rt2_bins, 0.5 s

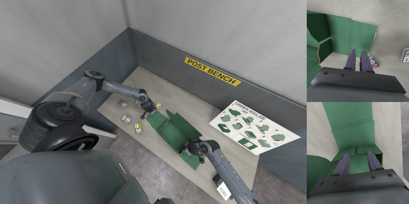R 388 -125 89, 1 1 -100, -100 -4 -1, 53. L 374 246 75, 16 -18 -97, -1 98 -18, 17. Base. Camera 199 44 942, 26 30 -92, 76 -65 0

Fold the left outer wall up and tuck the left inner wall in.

0 128 128 128 128 128 128 107 124 168 91 162 157 136 255 128 128 128
